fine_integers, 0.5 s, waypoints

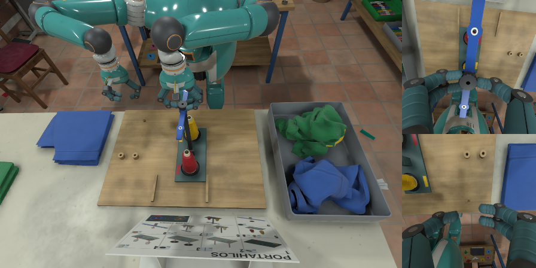R 407 -238 1040, 1 0 -100, 2 -100 0, 32, tips 0 -26 130, 12 24 131, -12 24 131. L 526 -2 1126, 0 1 -100, 4 -100 -1, 21, tips 0 20 129, 12 -19 131, -12 -18 130. Base. Camera 960 103 1622, -56 -8 -83, -4 100 -6
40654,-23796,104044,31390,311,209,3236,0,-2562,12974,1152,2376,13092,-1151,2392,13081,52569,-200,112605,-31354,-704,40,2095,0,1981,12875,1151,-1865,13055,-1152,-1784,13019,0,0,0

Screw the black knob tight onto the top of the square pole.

40646,-23751,104085,31390,310,206,3238,0,-2555,12976,1151,2331,13071,-1152,2430,13073,52553,-220,112652,-27423,15268,37,535,0,1208,12513,1151,-1103,12738,-1151,-1122,12721,-32,-35,1
